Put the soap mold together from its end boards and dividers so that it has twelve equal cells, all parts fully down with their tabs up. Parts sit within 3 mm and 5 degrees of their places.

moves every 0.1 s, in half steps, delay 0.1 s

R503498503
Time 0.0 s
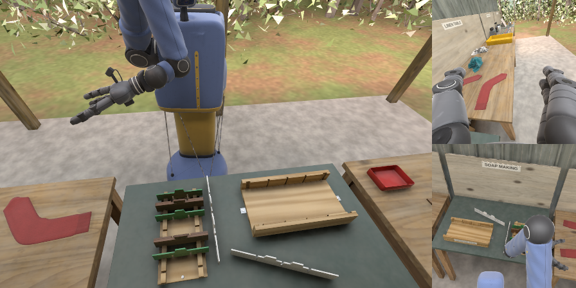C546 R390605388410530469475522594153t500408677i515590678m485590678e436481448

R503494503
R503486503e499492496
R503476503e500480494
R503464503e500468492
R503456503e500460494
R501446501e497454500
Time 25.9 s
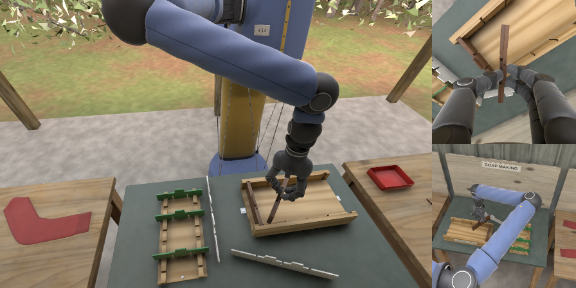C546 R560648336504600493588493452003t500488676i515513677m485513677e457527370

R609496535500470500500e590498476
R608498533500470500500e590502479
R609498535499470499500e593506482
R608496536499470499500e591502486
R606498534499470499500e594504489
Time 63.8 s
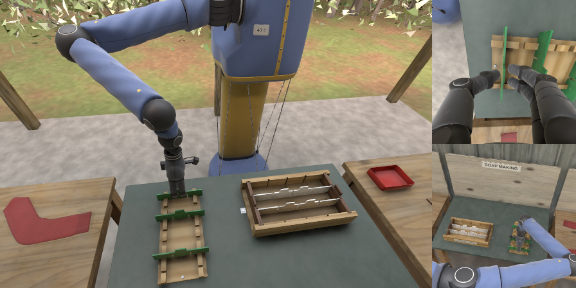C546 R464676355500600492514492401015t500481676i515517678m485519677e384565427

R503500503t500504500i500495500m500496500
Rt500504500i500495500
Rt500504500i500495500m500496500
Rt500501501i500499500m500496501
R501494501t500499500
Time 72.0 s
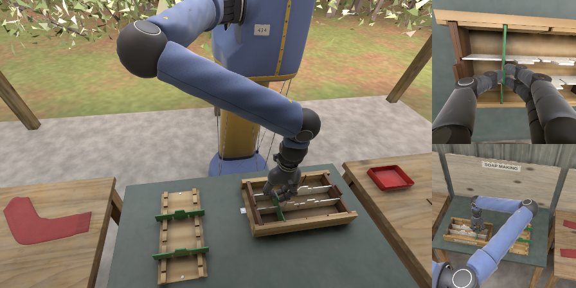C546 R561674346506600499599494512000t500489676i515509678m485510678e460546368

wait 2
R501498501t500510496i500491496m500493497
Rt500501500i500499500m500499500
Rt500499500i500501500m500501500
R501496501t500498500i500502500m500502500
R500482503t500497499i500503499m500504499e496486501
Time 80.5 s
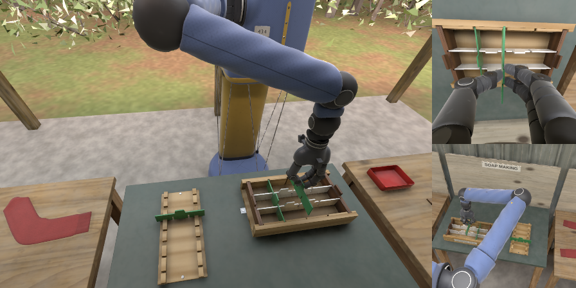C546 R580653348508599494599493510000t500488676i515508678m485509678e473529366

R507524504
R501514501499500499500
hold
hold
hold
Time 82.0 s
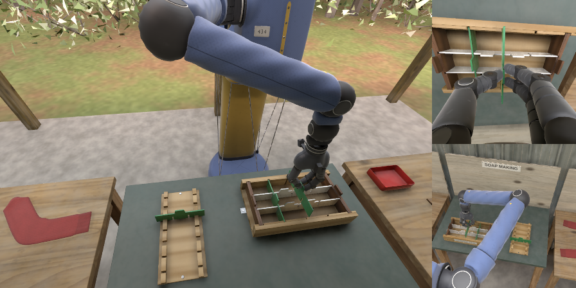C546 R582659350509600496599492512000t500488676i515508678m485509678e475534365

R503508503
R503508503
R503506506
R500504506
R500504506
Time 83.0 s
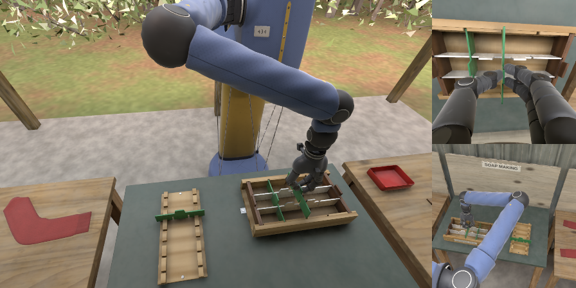C546 R582664350508600499599492511000t500488676i515508678m485509678e476538364

R501508499503500500500
R501508499e504504499
R503508500
R501508501
R503510503
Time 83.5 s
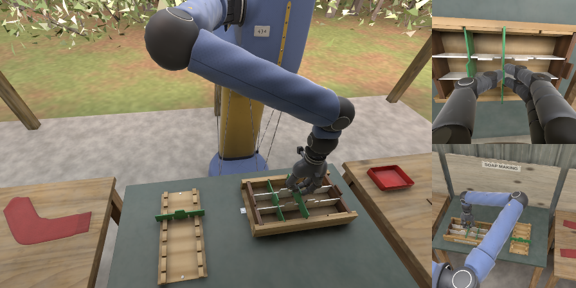C546 R582666349508600502599492511000t500488676i515508678m485509678e478539364

R501510501
R503510503
R503508503
R503508503i500483492
R501508504
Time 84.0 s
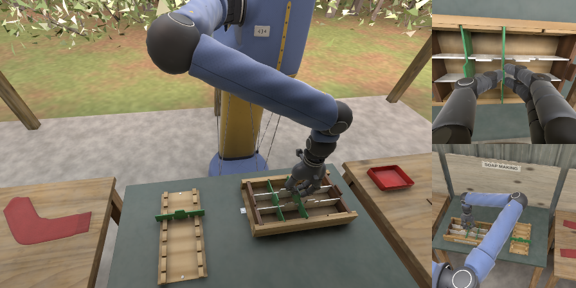C546 R582670349508600502599492511000t500488676i515508678m485509678e478541363

R501510504
R501510501
R501510501
R501508501
R501508501
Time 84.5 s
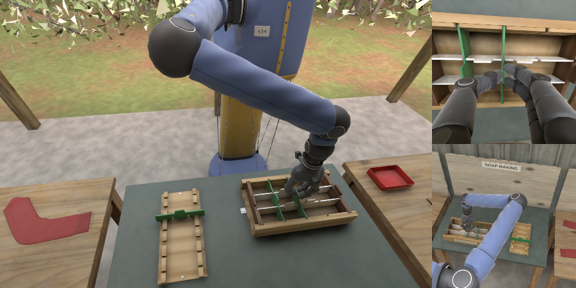C546 R582673349508600502599492511000t500488676i515508678m485509678e478543363

R501506501
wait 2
Rt500510496i500490496m500493497
Rt500501500i500499500m500499500
Rt500499500i500501500m500501500
R503496503t500498500i500502500m500502500
R501482501t500497499i500503499m500503499
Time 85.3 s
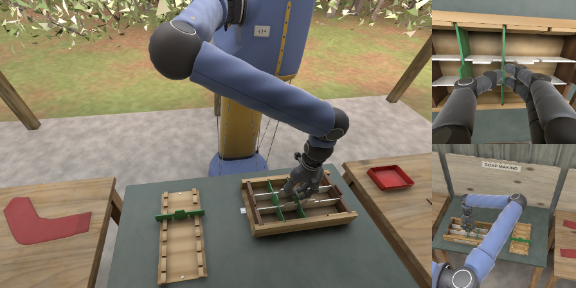C546 R582674349508600502599492511001t500487677i515510679m485511678e478544363

R499464501501502501500t500493500i500509500m500507500
R487446501501508501500t500489500i500513500m500511500e483466505
R470438500500518500500t500492500i500510500
R439450494499528501500
R413470489500534503500
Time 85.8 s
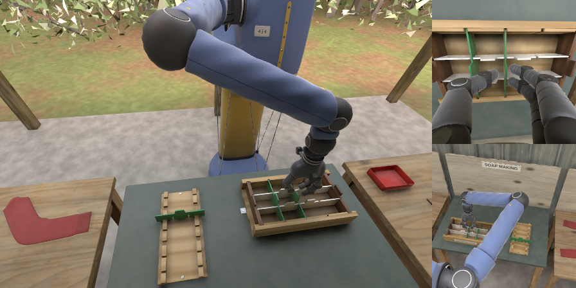C546 R579665349508600502600492505023t500476677i515521678m485521678e474538364

R400486487503538503500m500501500e411498526
R400494490501538501500e414502528
R400496490500538503500e414504531
R401496488500538503500e414506534
R401498488500538503500e418506536
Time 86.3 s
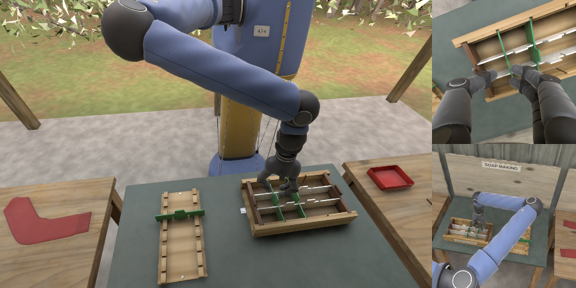C546 R554661345507600500596493472025t500475677i515523678m485523678e451537371

R401498488500538503500e422508537
R400498487500538503500e421504541
R401496488499538501500
R400496490499538501500
R400496490499538501500
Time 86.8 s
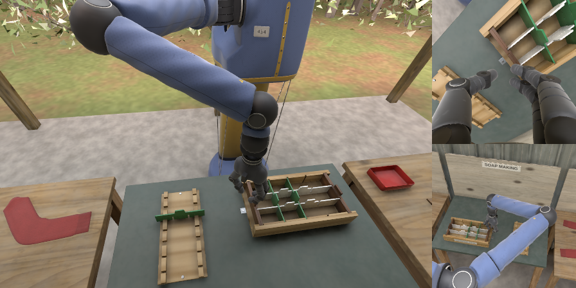C546 R527661341505600497581494441025t500475677i515523678m485523678e430538382

R400498487499538501500e431506549
R400498487499538501500e436504549
R401496488499538501500e436506552
R400498490499538501500e438514553
R401498488499538501500e440510553
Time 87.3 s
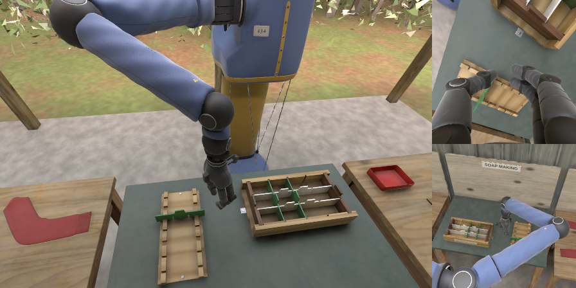C546 R500661338504600495556494417025t500475677i515523678m485523678e411539395

R401500488499538501500e450508549
R401506488499538501500e449512551
R407510489497538500500e456516547
R428520491497532500500
R452534496499522501500
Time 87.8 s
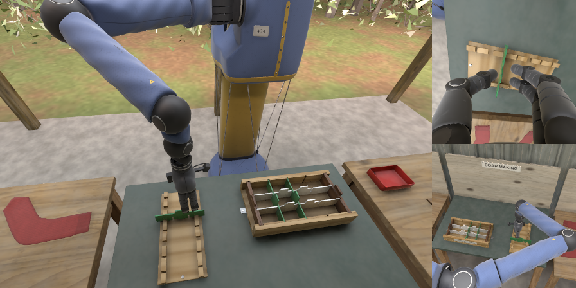C546 R474662334502600493524493403025t500475677i515523678m485523678e397541409

R479530498499512501500
R496524501
R503512503
hold
hold
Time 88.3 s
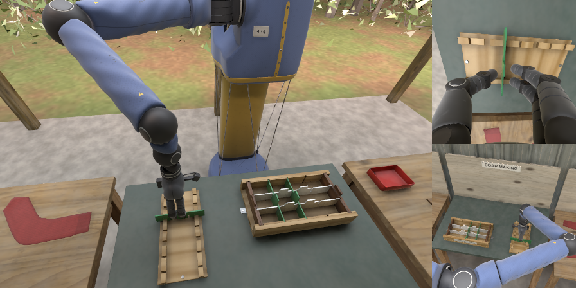C546 R467670333501600492514492401025t500475677i515523678m485523678e395545411

R503496503
hold
hold
R503504500t500505500i500495500m500495500
R504512499
R504522499t500505500i500495500m500495500
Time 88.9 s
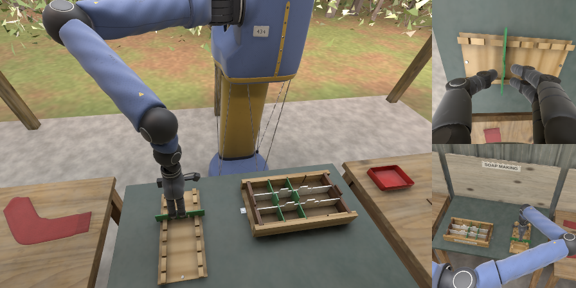C546 R467671333501600492514492401023t500476677i515522678m485522678e395546410

R503526500t500505500i500495500m500495500
R501524501t500505500i500495500m500495500
R503516503t500505500i500495500m500495500
R503506503t500505500i500495500m500495500
Rt500505500i500495500m500495500
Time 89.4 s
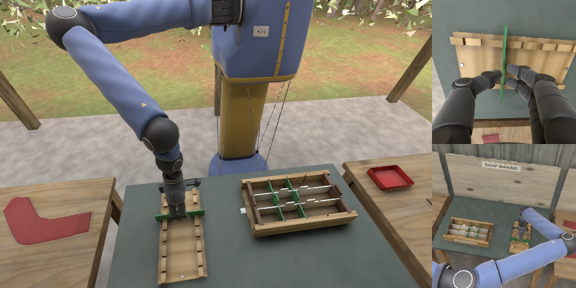C546 R468677332501600492514492401009t500484677i515515678m485515678e397549409

Rt500505500i500495500m500495500
Rt500501500i500499500m500499500
Rt500507496i500494497m500494497
R501494501t500514492i500489494m500489494
R501476501t500519490i500486493m500486493e497488503
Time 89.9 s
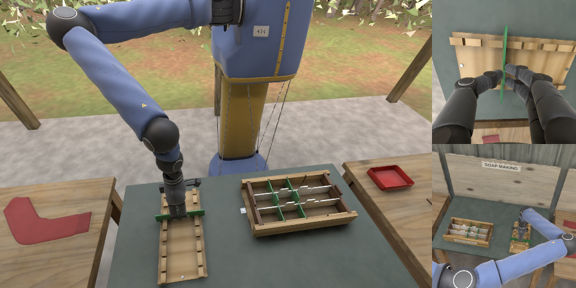C546 R468677332501600492514492401000t500488676i515510678m485510678e397549409

R501454501e496480507
R501430501e491472511
R504416504500498500500e494472511
R521402505500486500500e498464504
R542414510500474503500e509470492
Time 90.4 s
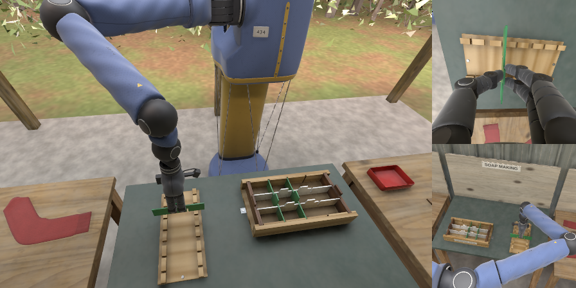C546 R468662332502600491515491402000t500489676i515510677m485510677e395542411

R573430511500468503500e529466470
R597460516503466503500
R610476518501464501500
R613488518500464503500
R613496520499464501500e560492444
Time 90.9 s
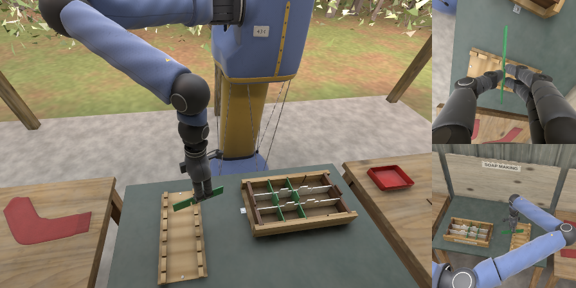C546 R490650336502600492544492410000t500489676i515510677m485510677e402536404

R611496519500466500500e561492445
R611496519500466500500e567490445
R611498519500464500500e568496447
R613498518500464500500e574496447
R613496518500466500500e574496450
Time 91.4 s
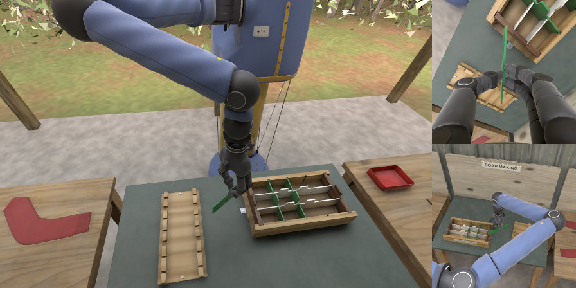C546 R519650340503600493570492429000t500489676i515510677m485510677e420533389

R614496519497466500500e578498451
R613496520497464500500e581498454
R611496519500464500500e581498457
R611496519500464500500e588500459
R611498519497464500500e586498463
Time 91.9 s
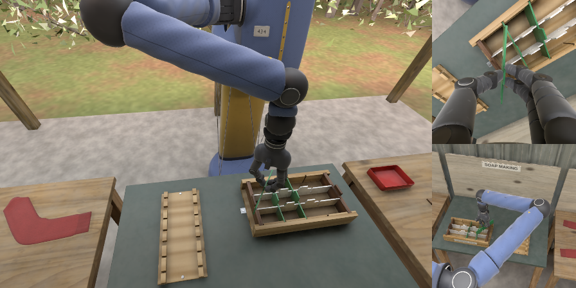C546 R548650344505600493589492454000t500489676i515510677m485510677e443531376

R611498519497466500500e589498466
R611498519499466499500e592504469
R613496518500464500500e591504472
R613498518499464499500e596500476
R613500518497466500500
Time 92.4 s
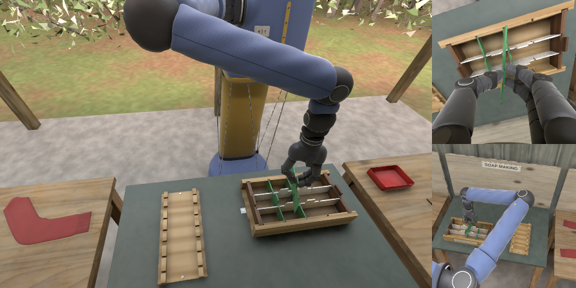C546 R577650349507600494599492485000t500489676i515510677m485510677e468530367

R607504517497466500500
R600512519499468499500
R573520514499474499500
R544528508499484499500e541518494
R518532505499492499500
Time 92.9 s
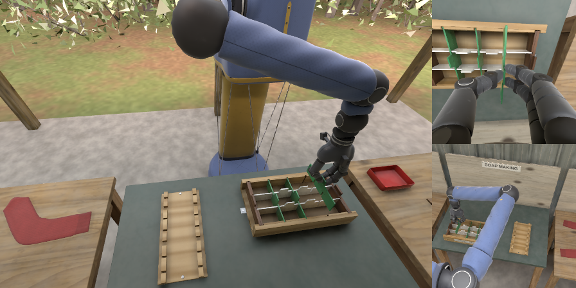C546 R601654352508600495599493512000t500489676i515510677m485510677e492531363

R506526503
R500514503
hold
R503498503
R503498503
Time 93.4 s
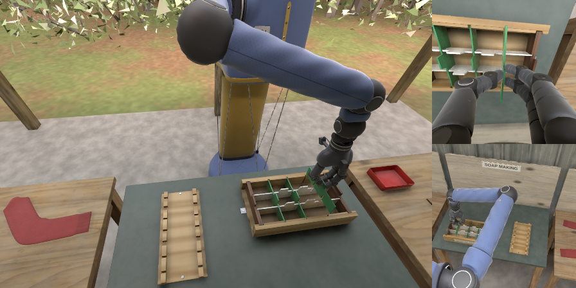C546 R602658352509599494599492514000t500489676i515510677m485510677e495534362

hold
hold
R500498503
hold
R500498503
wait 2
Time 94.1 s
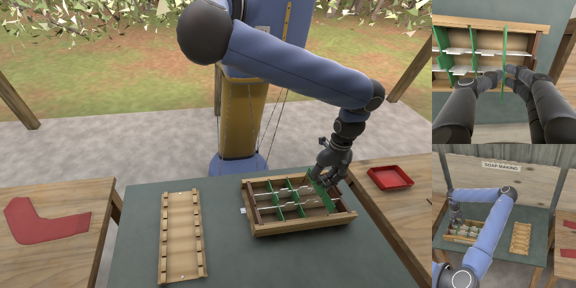C546 R602659352509599494599492514000t500489676i515510677m485510677e495534362

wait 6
R503500503
R503504503
R506508503
R506510503
R503510503
R501508504
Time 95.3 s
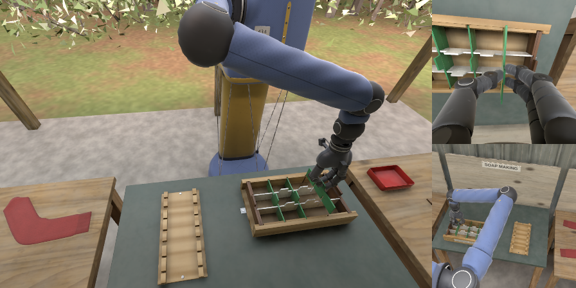C546 R603660352509599494599492514000t500489676i515510677m485510677e495536362

R500506506
R501506507
R500506506
R503506503503500500500
R503506500507500502500
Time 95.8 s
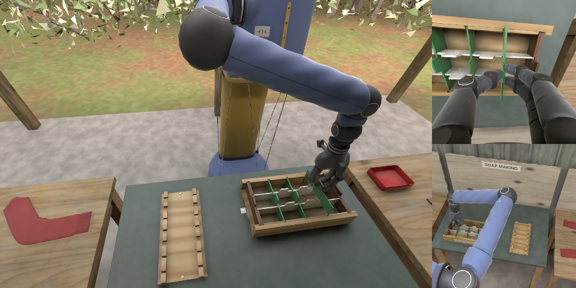C546 R603663353509599494599492514000t500489676i515510677m485510677e495538362

R503506497507500502500
R503508497507500502500
R503508497506500500500
R501508499
R500510500
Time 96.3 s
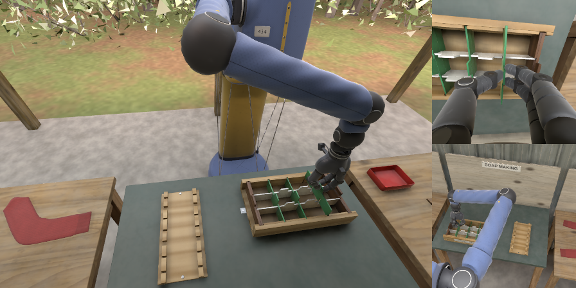C546 R603666352508600500599492514000t500489676i515510677m485510677e496540361

R501510501
R503510503
R503508503
R501508501e508504500
R501508501
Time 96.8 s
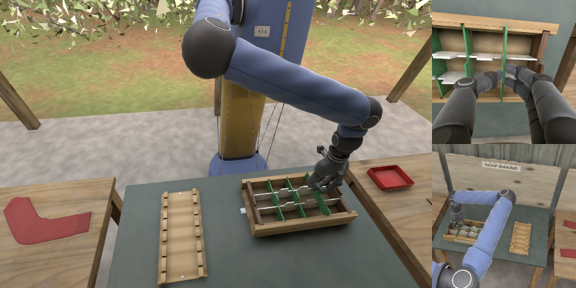C546 R603669352508600501599492514000t500489676i515510677m485510677e497543361

R503508503
R501510501
R501510501
R501510501
R503510503
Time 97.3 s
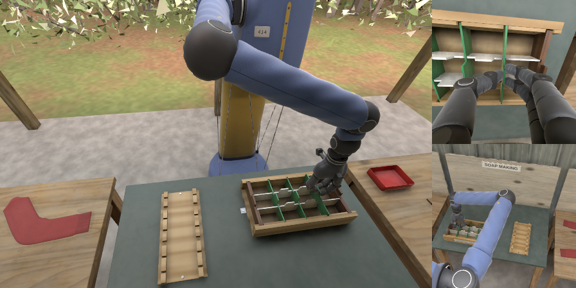C546 R603672352508600500599492514000t500489676i515510677m485510677e497544361

R500510503
R500510503
R501510501
R503506503
hold
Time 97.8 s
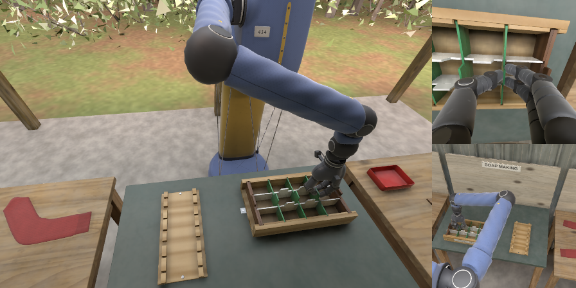C546 R603675352508600501599492514000t500489676i515510677m485510677e498546361

R500500503
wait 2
Rt500509496i500493497m500493497
R501498501t500499500i500499500m500499500
Rt500498500i500501500m500501500
R503496503t500498500i500503500m500503500
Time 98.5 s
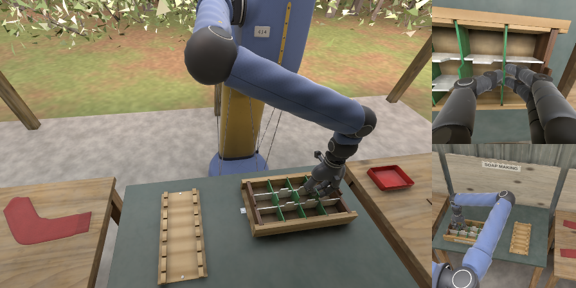C546 R603675352508600500599492514001t500487676i515511678m485511678e498546361

R503482503t500497500i500504500m500504500
R501464501t500492500i500508500m500508500
R500444503496500498500t500485500i500515500m500515500e489466502
R500434506490502495500e473460503
R497430511481502488500e452458507
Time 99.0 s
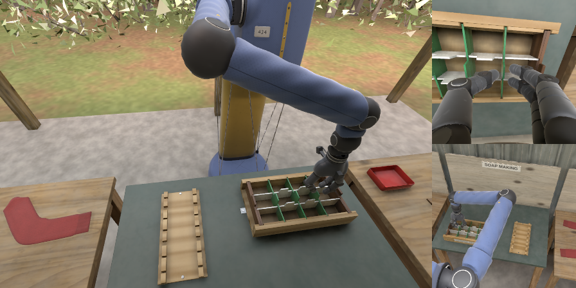C546 R603667352509600498599491514025t500475676i515522678m485522678e496542361

R494438517472502482500
R488444522465502481500
R485446528464502479500
R481450535465502481500
R479456539467502479500
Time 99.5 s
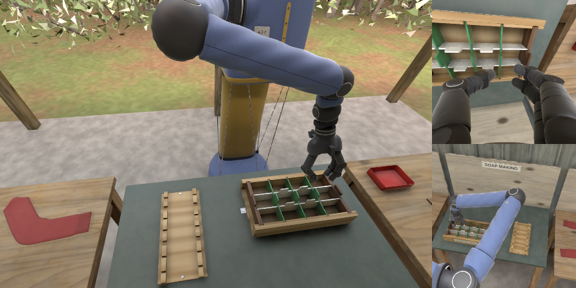C546 R600653355523594474597481515035t500471676i515528678m485528678e482533364

R476460542467502479500e449500510
R475464543465502478500e457508507
R475466546464502479500
R473472547465504481500
R477476543471504484500
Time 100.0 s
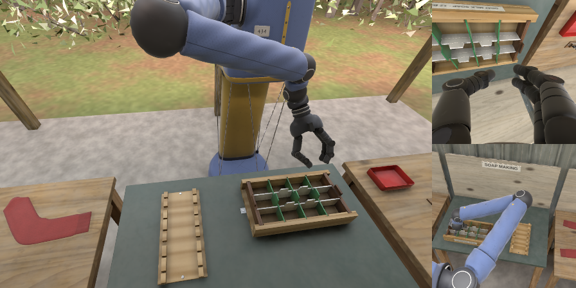C546 R594642365538576447592468521035t500471676i515528678m485528678e471533366

R483482535476502487500
R492490521485500492500
hold
R503498503
hold
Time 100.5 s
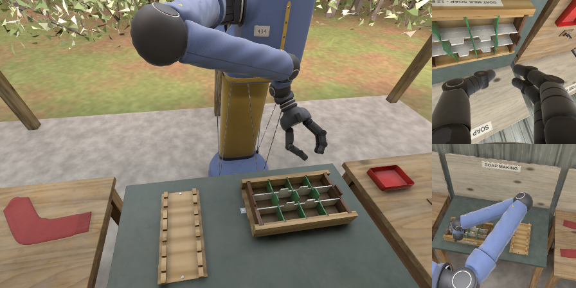C546 R590638371544561435589463526035t500471676i515528678m485528678e470537365

hold
hold
R503498506
R504498507
R505496506
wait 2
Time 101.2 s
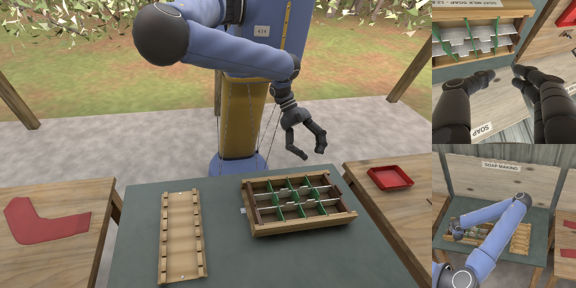C546 R590638371544562435589463526035t500471676i515528678m485528678e471537365

hold
hold
hold
hold
hold
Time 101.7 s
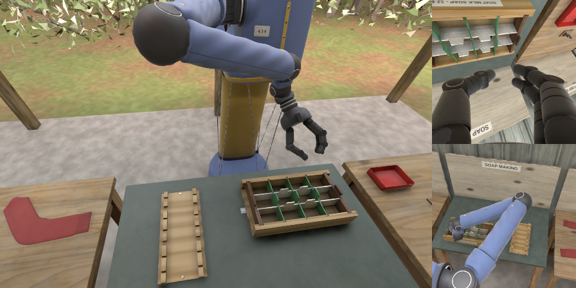C546 R590638371544562435589463526035t500471676i515528678m485528678e471537365

hold
hold
hold
hold
hold
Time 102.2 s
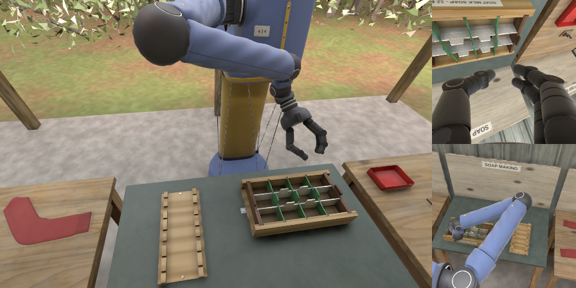C546 R590638371544562435589463526035t500471676i515528678m485528678e471537365

done
